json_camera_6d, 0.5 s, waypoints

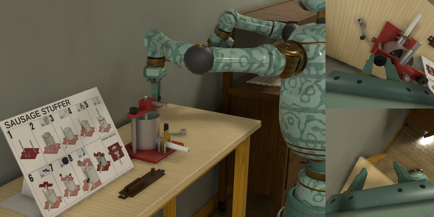R 238 -228 2366, -30 85 44, 92 15 35, 71. L -24 -43 1880, -1 95 32, -26 31 -92, 30. Base. Camera 727, 0 -95 -31
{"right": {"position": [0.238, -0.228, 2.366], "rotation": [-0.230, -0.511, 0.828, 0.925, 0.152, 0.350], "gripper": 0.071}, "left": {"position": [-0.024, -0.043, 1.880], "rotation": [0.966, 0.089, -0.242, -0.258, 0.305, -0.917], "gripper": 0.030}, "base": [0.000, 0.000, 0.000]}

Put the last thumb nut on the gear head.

{"right": {"position": [0.238, -0.228, 2.367], "rotation": [-0.229, -0.511, 0.829, 0.925, 0.152, 0.350], "gripper": 0.071}, "left": {"position": [-0.025, -0.044, 1.881], "rotation": [0.965, 0.090, -0.245, -0.261, 0.305, -0.916], "gripper": 0.040}, "base": [0.000, 0.000, 0.000]}
